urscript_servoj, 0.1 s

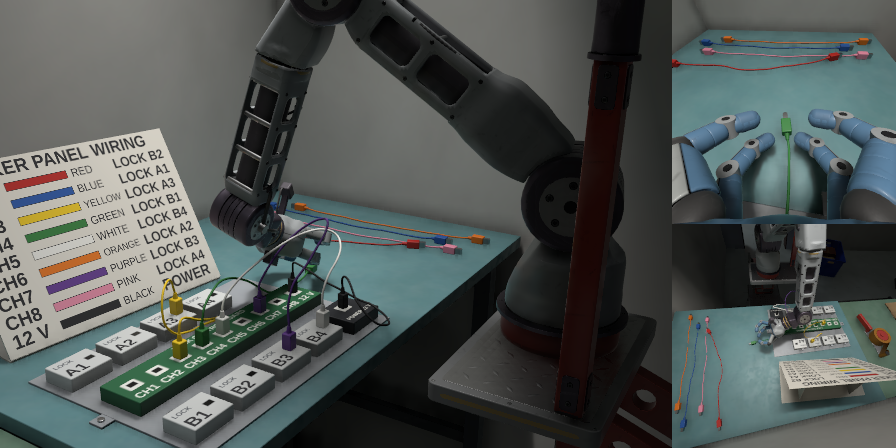R joints -12 47 116 103 -62 71, 798 -114 47, 13 -86 -50, -99 -14 0, 46, tips 18 -30 130, 18 32 130, -18 19 147, -18 -19 146. Torso joints 391. Base. Camera 50 986 533, 50 -81 -31, -85 -53 1
servoj([-0.2072, 0.8190, 2.0181, 1.7982, -1.0883, 1.2308])
rq_move(162)
set_thumb([0.018, -0.030, 0.130])
set_index([0.018, 0.032, 0.130])
set_middle([-0.018, 0.019, 0.147])
set_ring([-0.018, -0.019, 0.146])
set_torso([0.391])
set_base([0.000, 0.000, 0.0000])

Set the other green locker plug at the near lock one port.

servoj([-0.1620, 0.8437, 2.0618, 1.6612, -1.0495, 1.3026])
set_middle([-0.018, 0.020, 0.146])
